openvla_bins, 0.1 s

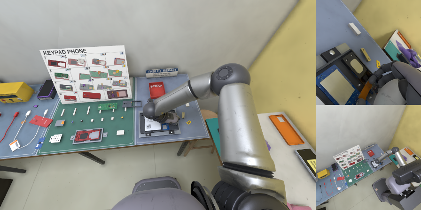R 66 93 675, -1 53 85, 99 -12 8, 21, tips 13 15 90, 14 60 92, 5 37 62, -8 34 56. Base. Camera 1442, 0 -57 -82

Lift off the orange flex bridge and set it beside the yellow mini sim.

128 128 128 128 128 128 15 128 129 128 128 127 128 128 128 128 128 128 128 128 128 128
